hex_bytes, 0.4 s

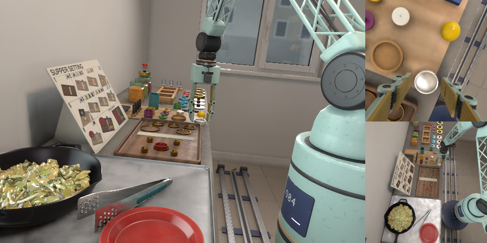R 114 345 1278, 0 100 0, 98 0 18, 68. Base. Camera 385, 2 28 96, 100 -9 0

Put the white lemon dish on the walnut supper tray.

8047FC7FE800800800BA5800800800
